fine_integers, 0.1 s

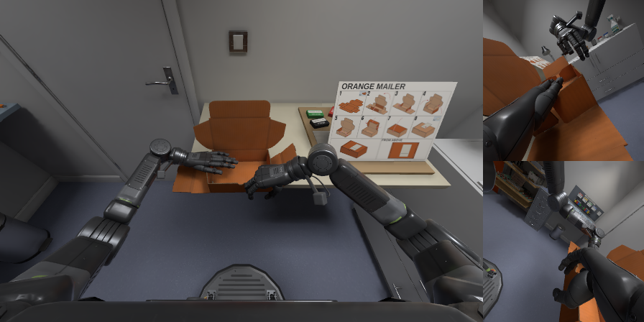R 338 -59 952, 0 21 -98, 3 98 21, 36, tips 15 21 124, 24 73 125, 6 72 126, -10 40 67, -21 39 59. L 462 105 880, -9 -48 -87, -6 88 -47, 29, tips 54 -104 74, 27 -144 97, 4 -154 102, -17 -142 101, -40 -121 86. Base. Camera 70 -1 1445, 64 0 -77, 0 -100 0
33833,-5858,95166,437,31225,3364,3643,1518,2104,12414,2404,7271,12550,596,7222,12573,-983,4002,6651,-2105,3946,5935,46216,10467,88042,604,-29436,7456,2927,5443,-10426,7430,2684,-14351,9663,425,-15355,10162,-1715,-14194,10134,-4005,-12145,8585,0,0,0

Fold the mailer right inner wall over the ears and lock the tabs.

33913,-5866,95012,454,31236,3336,3621,1565,2078,12423,2402,7277,12548,593,7217,12576,-988,3993,6645,-2081,3948,5941,45900,10395,87230,638,-29265,7392,2958,5743,-10326,7430,2690,-14349,9667,414,-15284,10228,-1739,-14500,9728,-3905,-12045,8785,5,-1,1
